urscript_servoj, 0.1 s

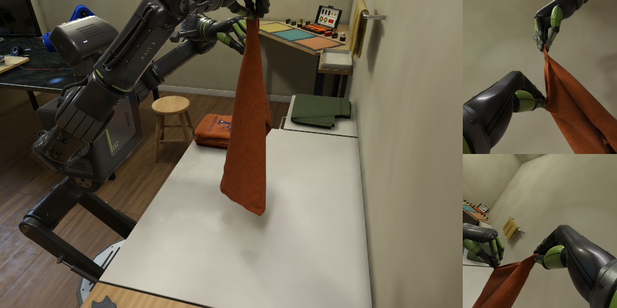R joints 130 24 -77 44 136 -62 -25, 542 -64 621, 33 61 -71, 35 62 70, 0, tips 12 40 125, 19 51 126, 3 51 126, -12 44 120, -28 49 109. L joints 122 39 -78 109 48 -56 68, 517 30 503, 74 -35 -58, -53 24 -82, 0, tips 14 -39 126, 16 -54 126, 4 -50 127, -12 -47 122, -28 -49 109. Torso joints 322. Base. Camera 697 -836 776, -22 80 -56, 97 25 -2
servoj([2.2696, 0.4241, -1.3368, 0.7703, 2.3696, -1.0896, -0.4375]) # right
rq_move(255) # right
set_thumb([0.012, 0.040, 0.125]) # right
set_index([0.019, 0.051, 0.126]) # right
set_middle([0.003, 0.051, 0.126]) # right
set_ring([-0.012, 0.044, 0.120]) # right
set_little([-0.028, 0.049, 0.109]) # right
servoj([2.1345, 0.6729, -1.3657, 1.9040, 0.8334, -0.9819, 1.1861]) # left
rq_move(255) # left
set_thumb([0.014, -0.039, 0.126]) # left
set_index([0.016, -0.054, 0.126]) # left
set_middle([0.004, -0.050, 0.127]) # left
set_ring([-0.012, -0.047, 0.122]) # left
set_little([-0.028, -0.049, 0.109]) # left
set_torso([0.322])
set_base([0.000, 0.000, 0.0000])

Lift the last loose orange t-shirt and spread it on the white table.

servoj([2.2699, 0.4259, -1.3371, 0.7722, 2.3677, -1.0879, -0.4385]) # right
set_thumb([0.018, 0.068, 0.112]) # right
set_index([0.019, 0.034, 0.118]) # right
set_middle([0.005, 0.042, 0.121]) # right
servoj([2.1347, 0.6733, -1.3659, 1.9032, 0.8352, -0.9815, 1.1845]) # left
rq_move(254) # left
set_thumb([0.018, -0.070, 0.114]) # left
set_index([0.020, -0.035, 0.119]) # left
set_middle([0.005, -0.041, 0.122]) # left
set_base([0.000, 0.000, 0.0002])
